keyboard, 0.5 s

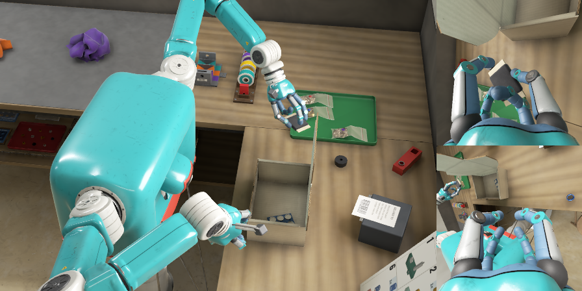R 21 1140 923, 28 81 51, -80 49 -34, 30, tips 0 -22 123, 22 0 123, 0 21 123, -22 0 123. L 203 1318 1467, 37 76 -53, -83 0 -56, 43, tips 0 13 125, 40 0 123, 0 -44 126, 17 0 79. Base. Camera 1454, -1 69 72, 100 1 0

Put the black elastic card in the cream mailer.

R> x1 L> a38 s95 e19 x15
